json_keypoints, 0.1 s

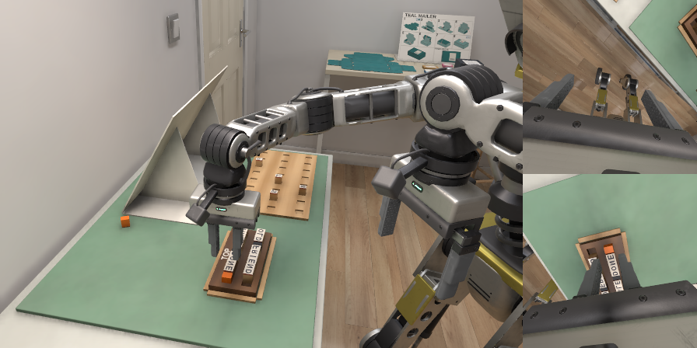R 570 -99 97, 0 -1 -100, 87 -49 0, 29. L 380 135 237, 0 0 -100, 0 -100 0, 110. Base. Camera 699 438 570, -29 -82 -49, -95 32 3
{"right": {"points": [570.6, -98.7, 217.0, 549.3, -87.2, 97.0, 591.6, -111.4, 97.1]}, "left": {"points": [380.3, 135.4, 357.3, 380.5, 70.2, 237.4, 380.3, 200.2, 237.3]}, "base": [0.0, 0.0, 0.000]}

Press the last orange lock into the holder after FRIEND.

{"right": {"points": [570.9, -99.3, 216.5, 549.4, -87.7, 96.5, 592.2, -112.1, 96.6]}, "left": {"points": [380.8, 134.9, 357.3, 380.9, 69.8, 237.3, 380.7, 199.8, 237.2]}, "base": [2.4, 0.0, -0.039]}
